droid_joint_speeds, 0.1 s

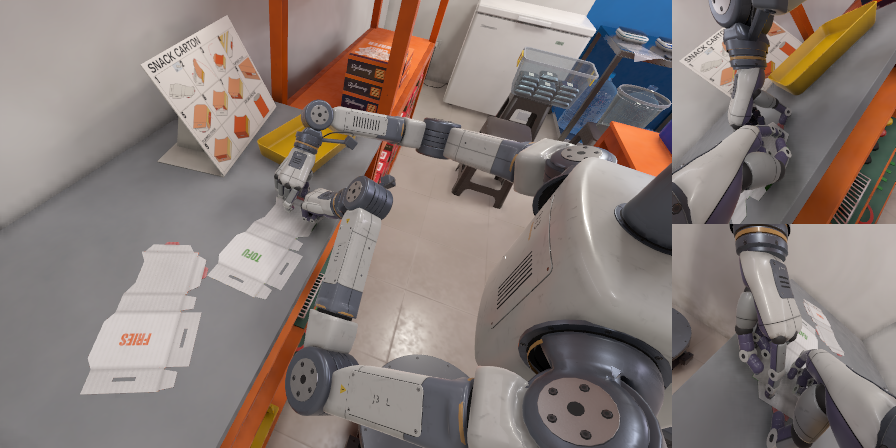R joints 66 35 -61 76 102 -77 -61, 587 -125 2, 0 7 -100, -6 100 7, 31, tips 16 15 108, 16 78 108, 6 44 75, -10 40 66, -21 39 60. L joints 46 3 -61 105 10 -93 50, 508 -105 -1, 12 -4 -99, -95 29 -12, 0, tips 33 -78 95, 28 -112 121, 6 -41 64, -10 -37 59, -22 -37 54. Torso joints 563. Base. Camera 282 397 579, 24 -65 -72, -88 -45 11

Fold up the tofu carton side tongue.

[-0.03, 0.08, 0.03, 0.02, 0.03, -0.03, -0.06, 0.70, 0.000, 0.000, 0.000, 0.000, 0.000, 0.000, 0.000, 0.000, 0.000, 0.000, 0.000, 0.000, 0.000, 0.000, 0.000, 0.00, -0.01, 0.00, -0.01, 0.00, 0.00, 0.00, 1.00, 0.000, 0.000, 0.000, 0.004, 0.014, 0.006, 0.000, 0.000, 0.000, 0.000, 0.000, 0.000, 0.000, 0.000, 0.000, 0.000, 0.000, 0.000, 0.00]
